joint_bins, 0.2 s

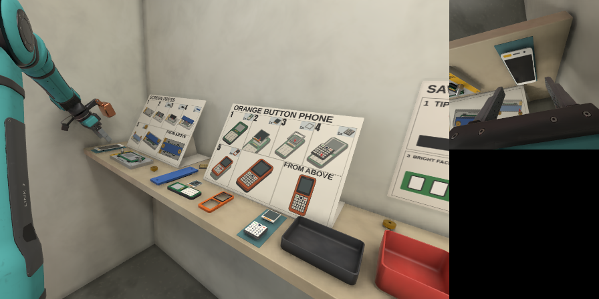R joints -43 15 95 -38 59 82, 713 458 63, 54 -21 -82, 37 93 0, 77. Camera -39 -373 319, 92 28 -28, 30 -95 5

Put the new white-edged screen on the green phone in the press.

128 128 128 128 128 128 179
